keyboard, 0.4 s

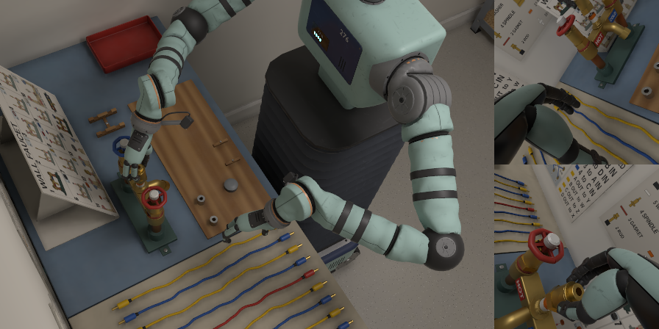R -126 1251 718, 0 100 0, -49 0 -87, 23, tips 12 21 104, 20 56 105, 6 57 106. L 120 1304 595, 0 100 0, 98 0 18, 71, tips 13 2 105, 20 -81 105, 5 -81 105. Base. Camera 1458, 8 86 51, 100 -9 0

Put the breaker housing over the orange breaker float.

R> f19 s1 i1 j2 x15
